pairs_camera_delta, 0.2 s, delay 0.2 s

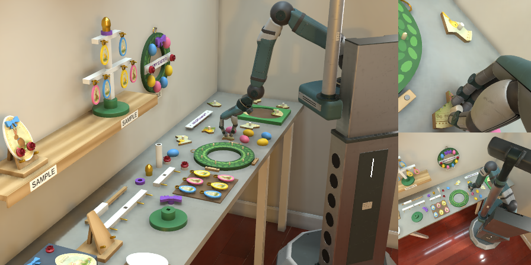R 131 4 2637, -1 92 38, -96 -11 24, 6, tips 16 35 124, 24 57 126, 7 54 126. Base. Camera 1046, 1 -92 -39

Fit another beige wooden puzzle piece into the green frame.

position x=+0 y=-4 z=-2 grip=-6 thumb thumb_x=+0 thumb_y=+7 thumb_z=-2 index index_x=+0 index_y=-3 index_z=-1 middle middle_x=-1 middle_y=-2 middle_z=-1 | base forward=+0 left=+0 turn_left=+0.0
